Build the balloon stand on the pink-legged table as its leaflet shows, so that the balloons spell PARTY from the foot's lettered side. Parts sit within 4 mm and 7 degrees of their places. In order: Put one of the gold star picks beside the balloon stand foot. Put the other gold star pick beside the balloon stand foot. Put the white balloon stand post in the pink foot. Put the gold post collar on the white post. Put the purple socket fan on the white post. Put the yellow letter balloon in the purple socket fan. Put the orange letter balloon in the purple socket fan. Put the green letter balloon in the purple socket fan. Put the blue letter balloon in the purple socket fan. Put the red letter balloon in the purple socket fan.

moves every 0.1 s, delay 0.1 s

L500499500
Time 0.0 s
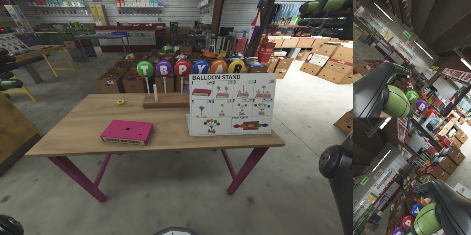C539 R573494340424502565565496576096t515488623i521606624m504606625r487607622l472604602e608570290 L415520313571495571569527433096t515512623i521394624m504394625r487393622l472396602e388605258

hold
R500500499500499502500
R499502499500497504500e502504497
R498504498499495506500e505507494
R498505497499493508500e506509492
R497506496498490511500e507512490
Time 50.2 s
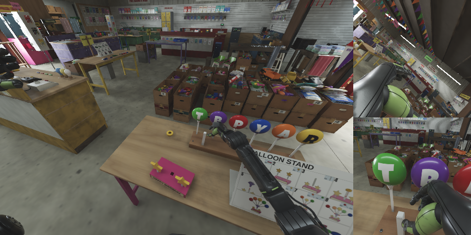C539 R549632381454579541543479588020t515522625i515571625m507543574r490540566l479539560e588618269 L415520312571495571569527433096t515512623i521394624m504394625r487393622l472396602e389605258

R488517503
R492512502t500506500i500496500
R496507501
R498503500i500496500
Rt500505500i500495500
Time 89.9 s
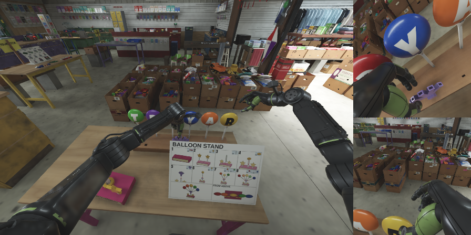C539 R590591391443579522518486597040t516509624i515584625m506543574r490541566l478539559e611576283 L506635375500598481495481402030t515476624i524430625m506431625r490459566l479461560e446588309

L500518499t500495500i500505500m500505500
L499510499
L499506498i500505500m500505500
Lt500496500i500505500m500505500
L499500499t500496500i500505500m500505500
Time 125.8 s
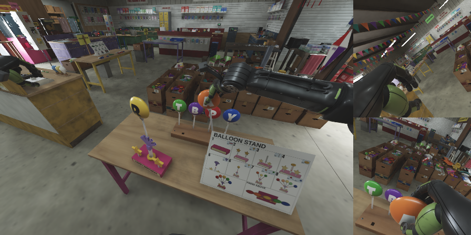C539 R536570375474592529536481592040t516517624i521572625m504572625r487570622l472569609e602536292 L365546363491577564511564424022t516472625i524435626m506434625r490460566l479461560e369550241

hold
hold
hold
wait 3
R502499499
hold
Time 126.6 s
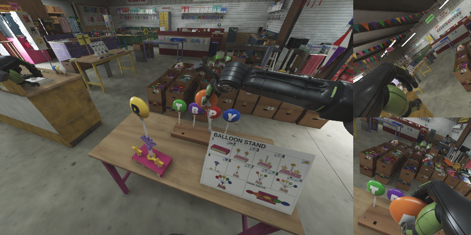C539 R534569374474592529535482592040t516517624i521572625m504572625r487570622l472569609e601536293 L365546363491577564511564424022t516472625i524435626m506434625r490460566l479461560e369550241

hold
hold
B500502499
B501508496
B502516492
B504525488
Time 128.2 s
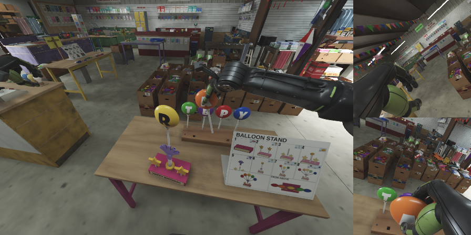C539 R534569374474592529535482592040t515517624i521572626m504572625r487570621l472569609e604536294 L365546363491577563512564424022t516472625i524435626m506434625r490460566l479461560e372550240

B507544479
B505538482
B504530485
B503522489
B502514493
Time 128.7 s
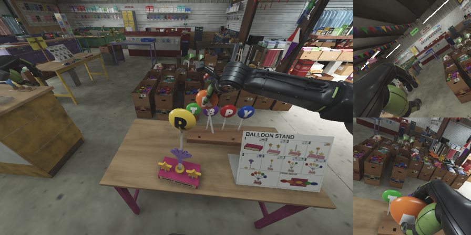C539 R535569374474592529535482592040t515517624i521572626m504572625r487570621l472569609e603536293 L366546363491577564512564424022t516472625i524435626m506434625r490460566l479461560e370550241

hold
hold
hold
R493497496 B500500500
R481495494500500499500
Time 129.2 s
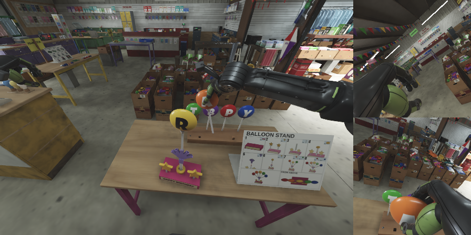C539 R533569374474592529536482592040t515517624i521572626m504572625r487570621l472569609e600536294 L366545363491577564511564424022t516472625i524435626m506434625r490460566l479461560e368550242

R471493490500500497500
R466492486499500497500
R462492483499499496500e471486511
R460492481499499496500t499509499i500495499r501499500e466484511
R458491479499500496500e462486511
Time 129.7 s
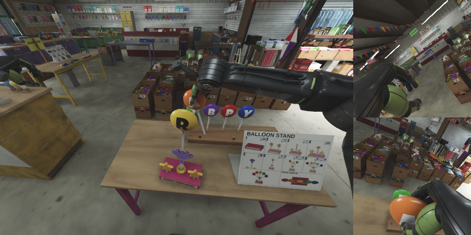C539 R517566367479594528534481592040t515517624i521572626m504572625r487570621l472569609e591531298 L365546363491577564511564424022t516472625i524435626m506434625r490460566l479461560e369550241

R456492479499500496500e459488510
R456493479499499496500e458488507
R457494478499499496500e457489505
R457494478499500496500e456491503
R458496477499499496500e455492501
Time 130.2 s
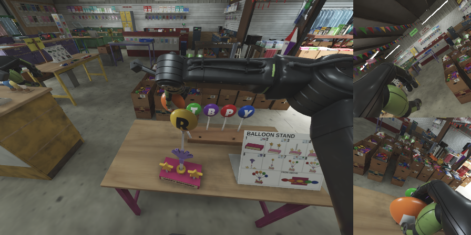C539 R493563356486596525532480593040t514517624i521572625m504572625r488571622l472569609e570524302 L366546363491577564511564424022t516472625i524435626m506434625r490460566l479461560e369550242

R463497479499499497500
R471498482499500498500
R480500486
R488501490
R495500494
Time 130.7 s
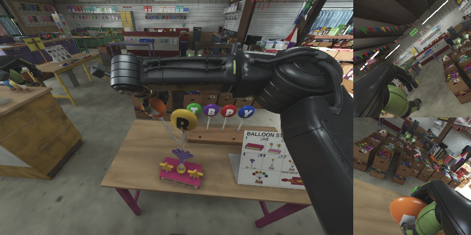C539 R476563347491597524530480593040t514517624i521572625m504572625r488571622l472569609e551522301 L366546363491577564511564424022t516472625i524435626m506434625r490460566l479461560e370550242

R499499497
hold
Rt501509499i500496499r500499500
hold
R500501498499498501500
R499503498498496501500
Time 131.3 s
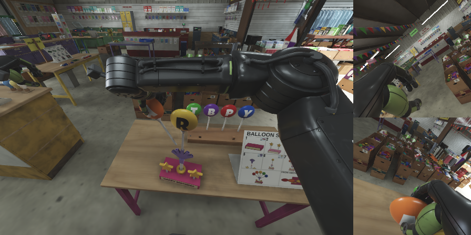C539 R475563346490597524530480593040t515517625i521572625m504572625r488571622l472569609e549522301 L366546363491577564511564424022t516472625i524435626m506434625r490460566l479461560e369550242

R499506498498496502500
R500508498498496502500
R502507498
R503504498
R503502498
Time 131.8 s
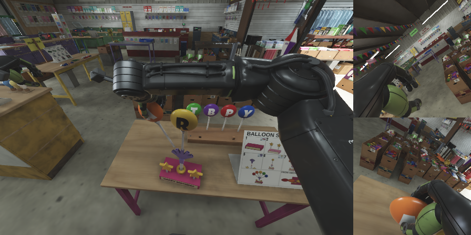C539 R474567345487597520525484596040t515517625i521572625m504572625r488571622l472569609e552524303 L366546363491577564511564424022t516472625i524435626m506434625r490460566l479461560e369550242

R502500498
hold
hold
R502499498
R503498497
R504498497
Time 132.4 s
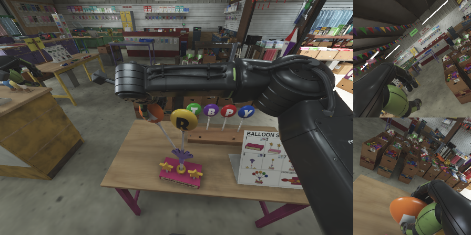C539 R475568345487597520525484596040t515517625i521572625m504572625r488571622l472569609e553525303 L366546363491577564511564424022t516472625i524435626m506434625r490460566l479461560e369550242

R503499497
R503501498
R503503499
R503503500
R503502499
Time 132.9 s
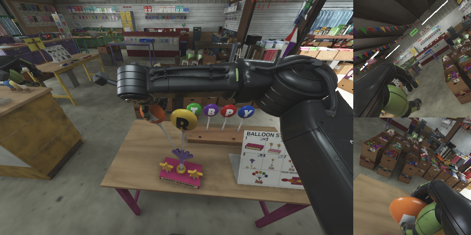C539 R476568345487597520525484596040t515517625i521572625m504572625r488571622l472569609e554525303 L366546363491577564511564424022t516472625i524435626m506434625r490460566l479461560e369550242

R503501498
R502501498
R502501499
R502502499
R502503499499500499500
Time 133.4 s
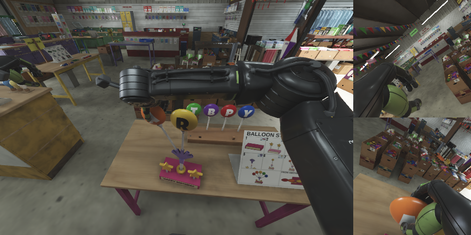C539 R477570345487597520525484596040t515517625i521572625m504572625r488571622l472569609e554526303 L366546363491577564511564424022t516472625i524435626m506434625r490460566l479461560e369550242

R502504498
R502504498
R502504499e498500500
R502503499
R503503498
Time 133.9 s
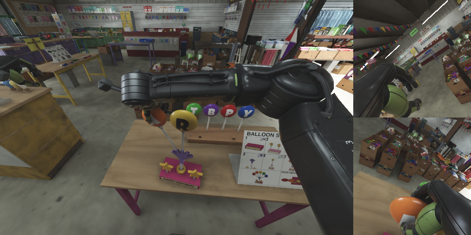C539 R477573345488597519525485596040t515517625i521572625m504572625r488571622l472569609e554526304 L366546363491577564511564424022t516472625i524435626m506434625r490460566l479461560e369550242

R504503498
R503503498
R503503498
R503503498e499506502
R503503498e499508503
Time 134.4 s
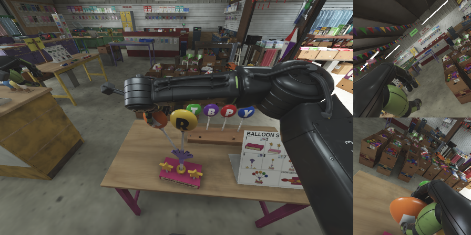C539 R478575344488597519525485596040t515517625i521572625m504572625r488571622l472569609e555527304 L366546363491577564511564424022t516472625i524435626m506434625r490460566l479461560e369550242

R503503498
R503501498500500500500
hold
Rt502509499m501498499r499498499
R501499499
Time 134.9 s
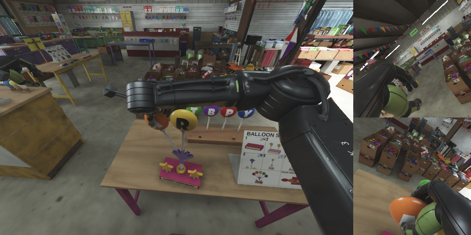C539 R479576344488597519525485596040t515517625i521572625m504572625r488571622l472569609e556529305 L366546363491577564511564424022t516472625i524435626m506434625r490460566l479461560e369550242

hold
hold
hold
hold
Rt499509499r501500500
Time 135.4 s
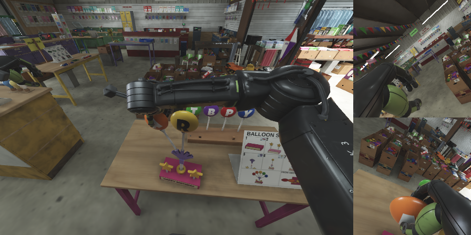C539 R479576344488597519525485596040t516517625i521572625m504572625r487570621l472569609e556529305 L366546363491577564511564424022t516472625i524435626m506434625r490460566l479461560e369550242

hold
hold
R503498498
R505498496501499501500
R506497496501499502500
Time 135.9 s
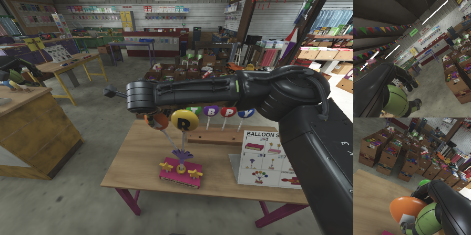C539 R479576344488598519525485596040t516517625i521572625m504572625r487571621l472569609e556529305 L366546363491577564511564424022t516472625i524435626m506434625r490460566l479461560e369550242

R505497496501499502500
R505497496501499502500
R505497496501499502500
R505498496
R505498496501499501500
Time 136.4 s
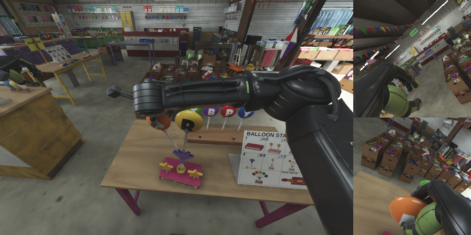C539 R481575343484597520523484596040t516517625i521572625m504572625r488571621l472569609e561529305 L366546363491577564511564424022t516472625i524435626m506434625r490460566l479461560e369550242

R505497496501498502500
R505497496
R505498496500499502500
R505498496
hold
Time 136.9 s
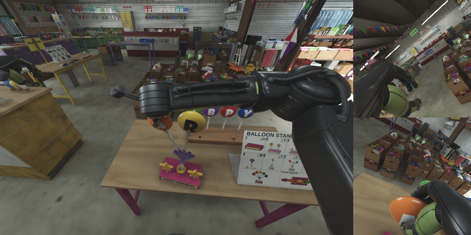C539 R483574341481596521522483596040t516517625i521572625m505572625r488571621l472569609e565529305 L366546363491577564511564424022t516472625i524435626m506434625r490460566l479461560e369550242

R502500498501500500500
R502502498
hold
hold
hold
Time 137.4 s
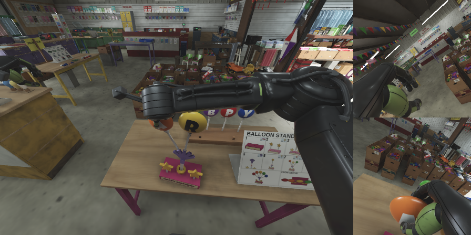C539 R484575341480596522521483596040t516517625i521572625m505572625r488571621l472569609e566530305 L366546363491577564511564424022t516472625i524435626m506434625r490460566l479461560e369550242

hold
R502501499t498507499m499498500
Rt499504500i500498500m500499500
Rt500499500i500501500m500501500r500501500
Rt500497500i500502500m501502500r500503500l500503500
Rt500496500i500504500m500505500r500505500l500505500
Rt500492500i500509500m500509500r500510500l500516500
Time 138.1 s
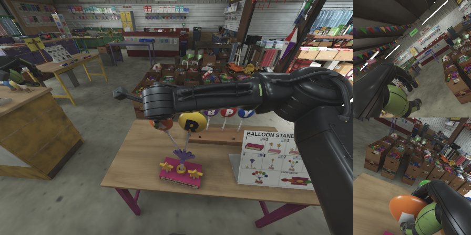C539 R484575341480596521521483596042t516516625i521574625m505573625r488572621l472569609e566530305 L366546363491577564511564424022t516472625i524435626m506434625r490460566l479461560e369550242

R501498499t499495500r500509500
Rt499498500
hold
R502495498
R504488498m500501500r500501500
